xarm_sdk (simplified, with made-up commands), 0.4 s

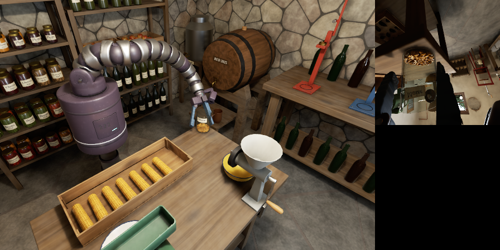R 386 536 45, 74 -21 -64, 28 96 0, 116. Camera 1051 -277 820, -58 54 -60, 68 74 1
arm.set_servo_cartesian([385.7, 535.9, 45.1, 179.8, 50.4, 163.7])
arm.set_gripper_position(850)

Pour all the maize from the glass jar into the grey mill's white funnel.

arm.set_servo_cartesian([385.1, 536.6, 45.2, 179.9, 50.4, 163.8])
arm.set_gripper_position(535)
